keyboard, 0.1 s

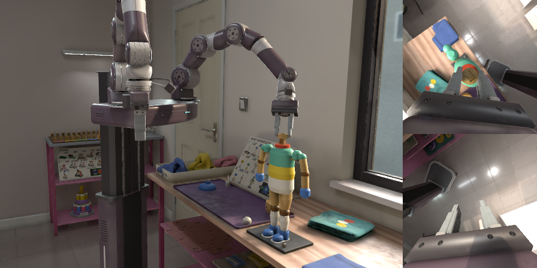R -172 159 1013, 0 100 0, 19 0 -98, 45. L 303 194 1318, -12 91 -39, -95 1 32, 35. Base. Camera 606, 0 15 99, 100 -1 0

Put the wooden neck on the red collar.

L> f2 x35
